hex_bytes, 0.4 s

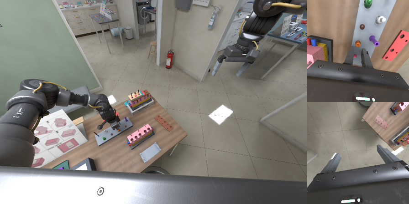R 358 304 420, 0 100 0, -100 0 4, 110. L -280 733 337, 0 100 0, -57 0 82, 22. Base. Camera 1620, 0 78 62, 100 0 0

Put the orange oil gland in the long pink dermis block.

8008008008008008000008037F884F800800800CD8800800800
